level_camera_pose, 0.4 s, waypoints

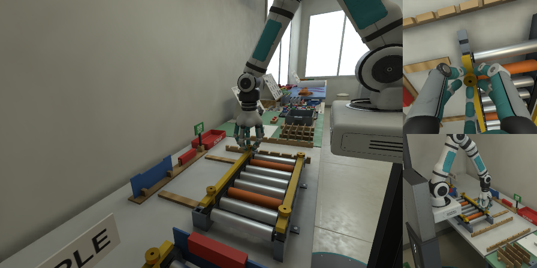R 172 315 760, 0 100 0, -12 0 -99, 34, tips 0 -25 147, 24 -8 147, 15 20 147, -15 20 147, -24 -8 147. Base. Camera 421, -2 31 95, 100 8 0
R543579440500600500488500401034t500500500i500500500m500500500r500500500l500500500 B500500500

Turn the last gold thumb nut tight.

R543579440500600500565500424034i501500499m500501500
